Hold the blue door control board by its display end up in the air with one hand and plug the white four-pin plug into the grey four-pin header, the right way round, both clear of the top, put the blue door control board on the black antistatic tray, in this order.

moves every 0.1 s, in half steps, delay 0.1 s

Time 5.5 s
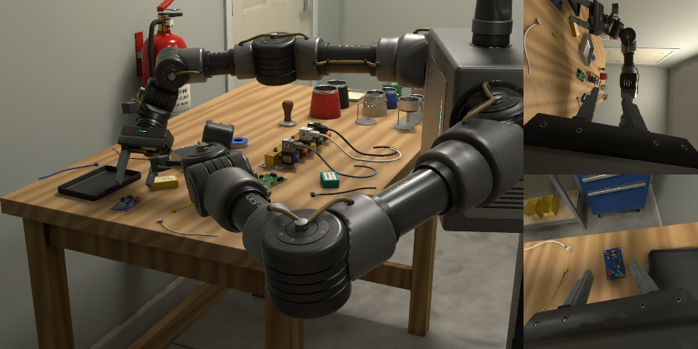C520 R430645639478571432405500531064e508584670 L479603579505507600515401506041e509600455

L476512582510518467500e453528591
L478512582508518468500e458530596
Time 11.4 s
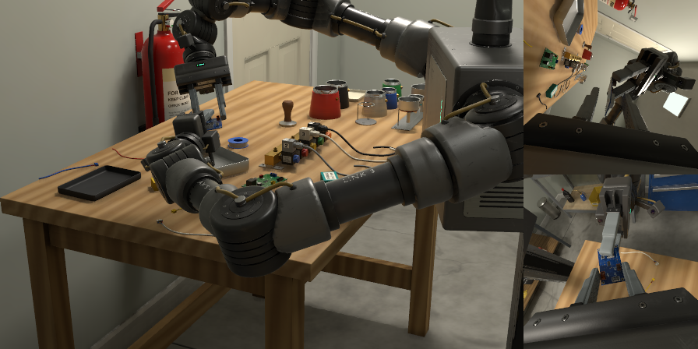C520 R474605622518570431402517492039e524557693 L475605618526494596483402498041e496609495

hold
L500500502
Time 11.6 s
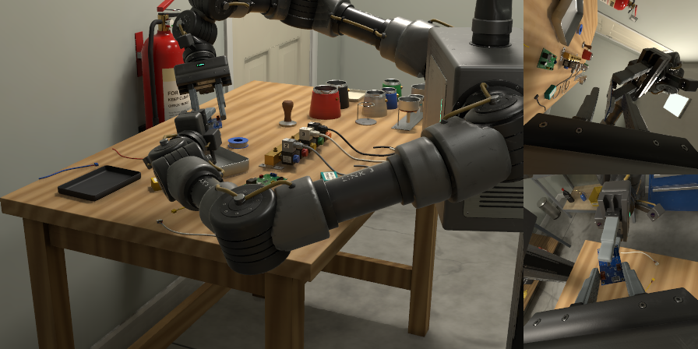C520 R474605622518570431402517492039e523557693 L476605620526494596483402498041e495609497

L500500500500500500460
hold
hold
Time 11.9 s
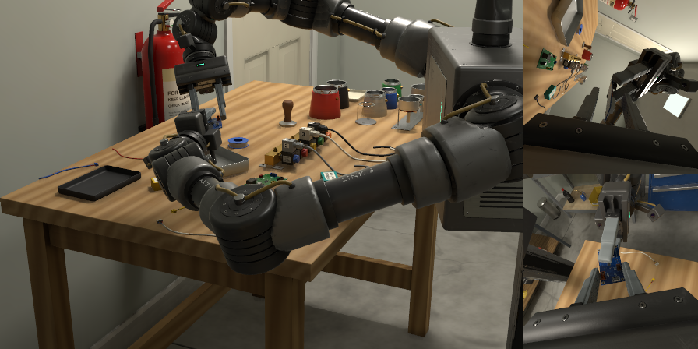C520 R474605622518570431402517492039e523557693 L476605620526494596483402498041e495609498

hold
hold
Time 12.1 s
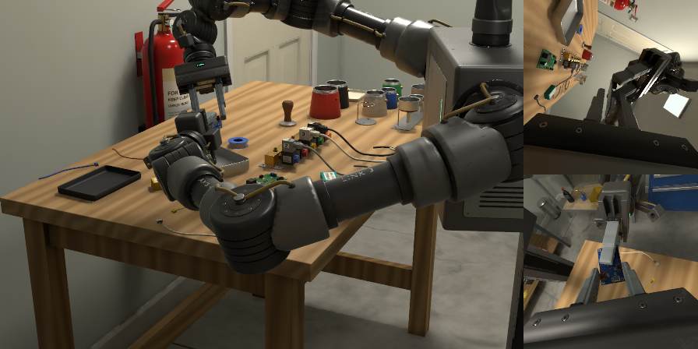C520 R474605622518570431402517492039e523557693 L476605620526494596483402498010e495609498

hold
R502500500500500500519
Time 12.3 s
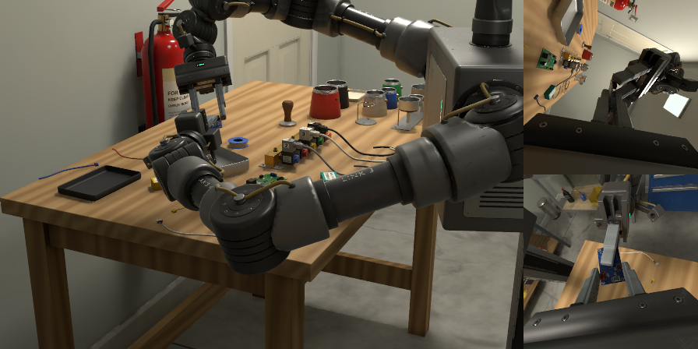C520 R474605622518570431402517492039e524557693 L476605620526494596483402498009e495609498

hold
hold
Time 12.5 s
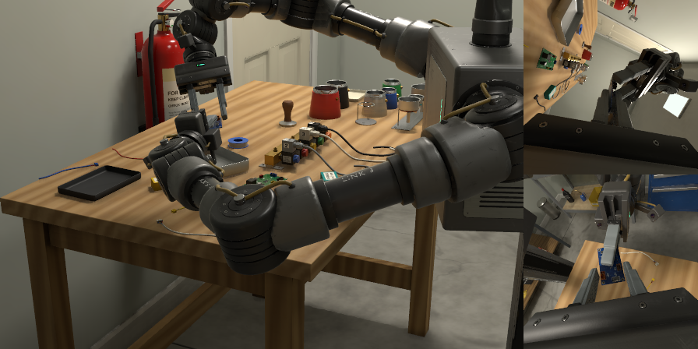C520 R474605622518570431402517492057e524557693 L476605620526494596482402498009e495609498

hold
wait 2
R500494508
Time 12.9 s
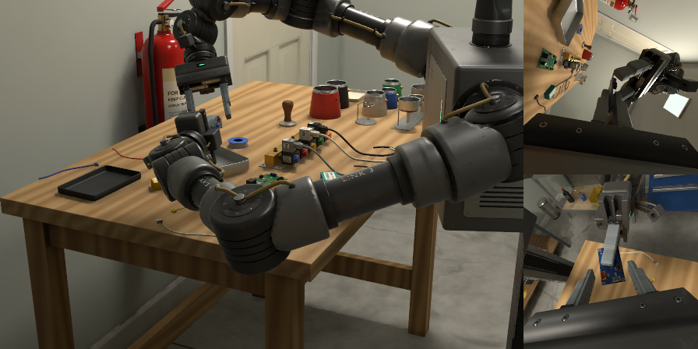C520 R474605622518570431402517492058e524557693 L476605620526494596483402498009e495609498

R495490517
R490488533502498502500 L501498496
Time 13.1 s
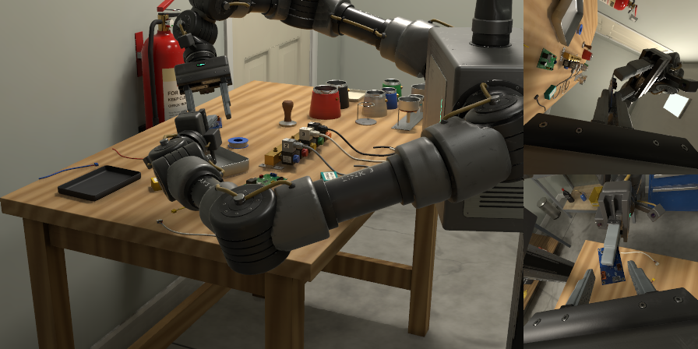C520 R474604623518570431402517492058e524556693 L476605620526494596483402498009e495609498

R484488544507496505500 L502498491
R474498542514492509500e497446466 L505494474
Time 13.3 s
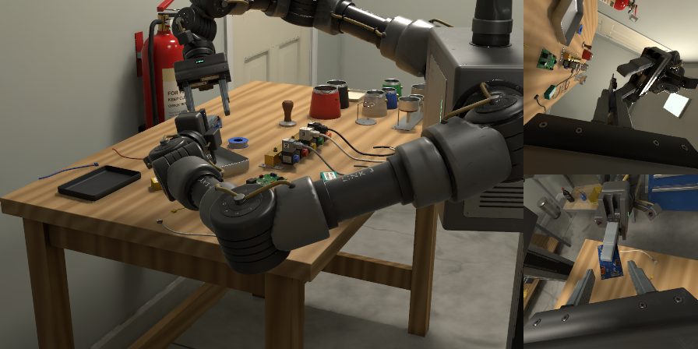C520 R474603625518570431402517492058e524555692 L476605620526494596483402498009e495609497

R463514528519490514500 L510492457
R457532501526488517500 L513486434
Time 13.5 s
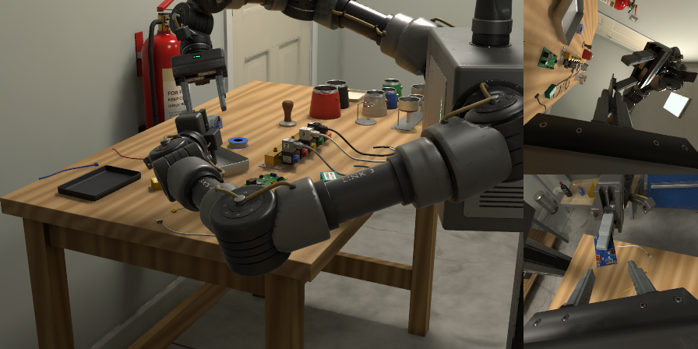C520 R471603630517574434402514490058e524550690 L476605618526494596483402498009e496609495

R454546477528486519472 L516484419
R459556457530484518500 L516484417
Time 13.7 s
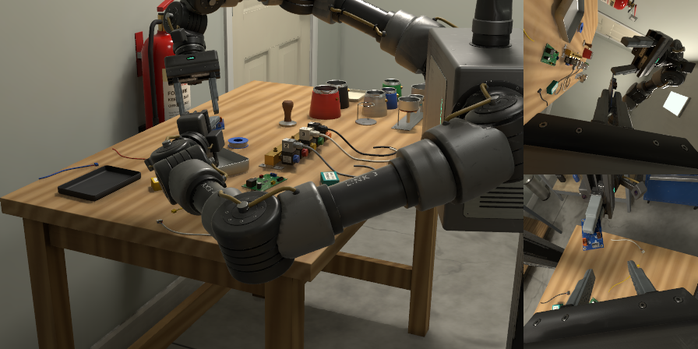C520 R465607630515581444401508486058e519545680 L478603609526494596483402498009e498609484

R463562448530484516500 L515486425e519488431
R466564446530484516500 L512488447
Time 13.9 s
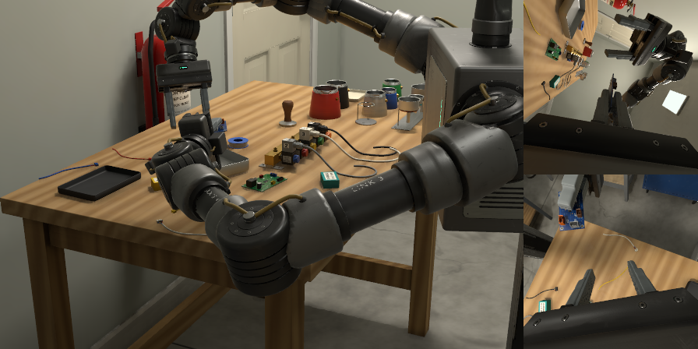C520 R461613626513588454402504480048e515545671 L479601601526494596483402498009e500608477

R469566447530484516500 L507492466
R473570448529484514500 L505496483
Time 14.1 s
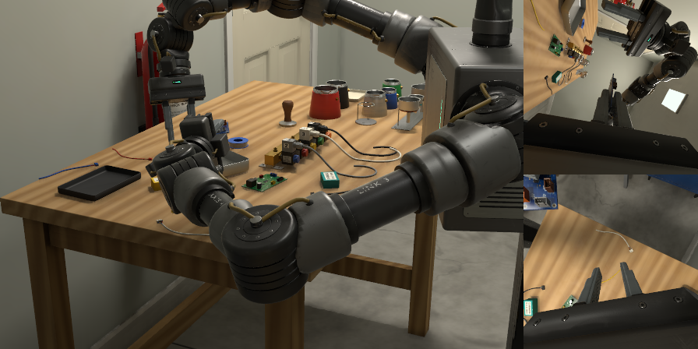C520 R458620620510593464403501475030e512546663 L480600596526494596483402498009e501607473

R476572450529482514500
R477574456529482514500
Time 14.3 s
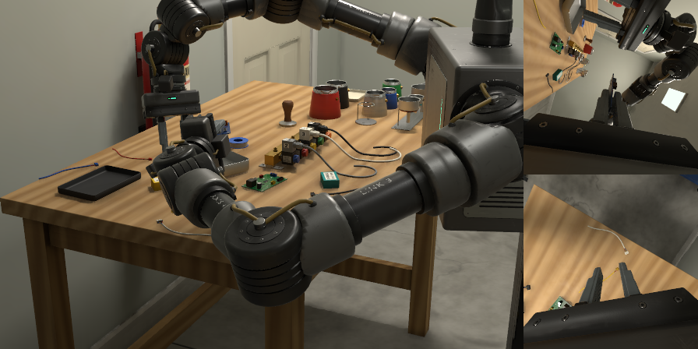C520 R455627615508596474405499469030e509549653 L481600594526494596483402498009e502607472

R481576465529482512500
R486576472526484509500
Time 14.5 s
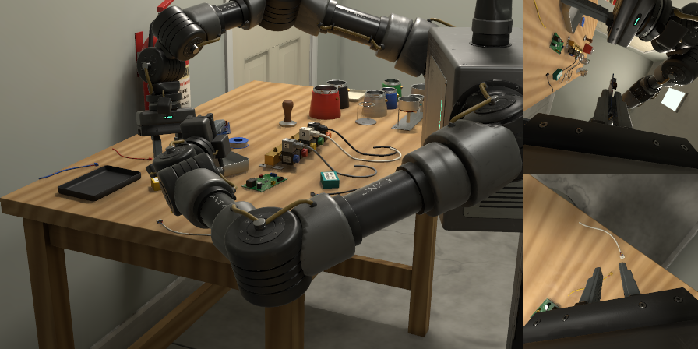C520 R453633612505598482407498464030e508550649 L481600594526494596483402498009e502607472

R490572480522488508500
R493554487515492505500
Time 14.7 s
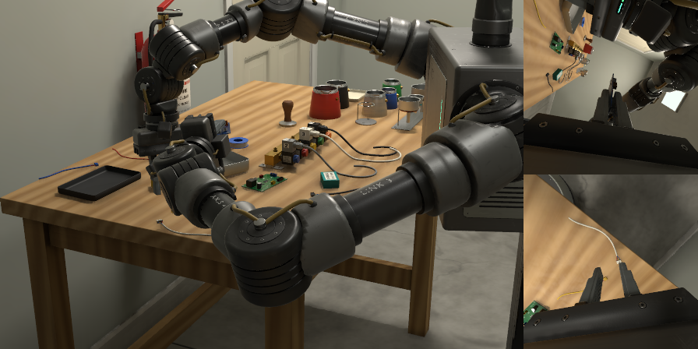C520 R452641609503600492409499459030e506554640 L481600594526494596483402498009e502607472

R496538493509494504500
R498518498
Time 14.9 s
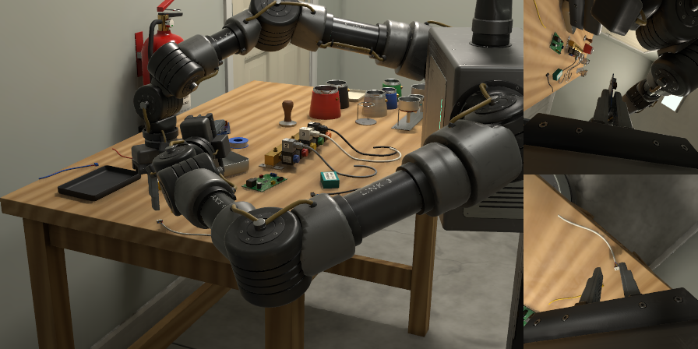C520 R451648607501600499411501455030e505558634 L481600594526494596483402498009e502607472

hold
hold
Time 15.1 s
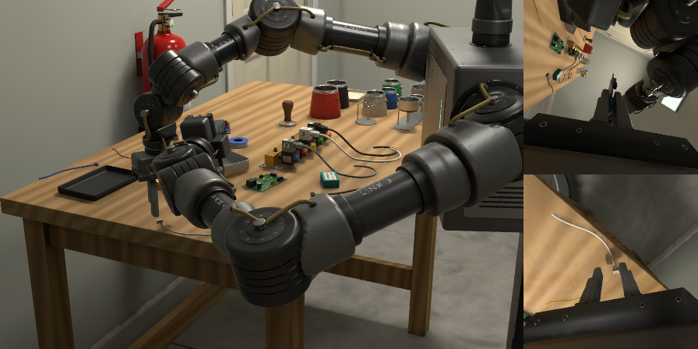C520 R450650607500600500411500454030e505559634 L481600594526494596483402498009e502607472

hold
R498504498
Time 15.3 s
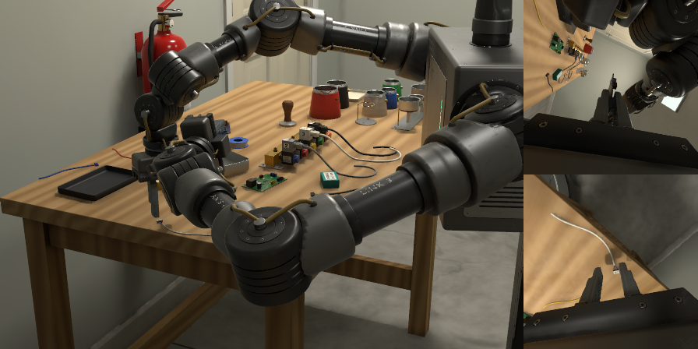C520 R450649607500600500411500454030e505559634 L481600594526494596483402498009e502607472

R496510499500498500500
R493518497
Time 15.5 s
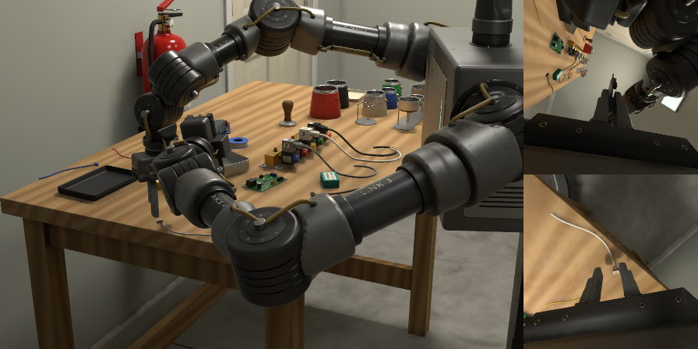C520 R450650607500600500411500454030e504560633 L481600594526494596483402498009e502607472

R491522498500496500500
R494520499
